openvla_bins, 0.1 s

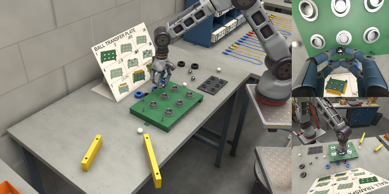R 73 -68 1463, 0 81 59, -70 42 -58, 20, tips 18 -17 146, 18 18 146, -18 7 142, -18 -6 142. Base. Camera 892, 1 -81 -58

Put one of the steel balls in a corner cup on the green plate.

120 138 116 128 126 126 10 128 128 128 128 128 128 128 128 128 128 128 128 128 128 128
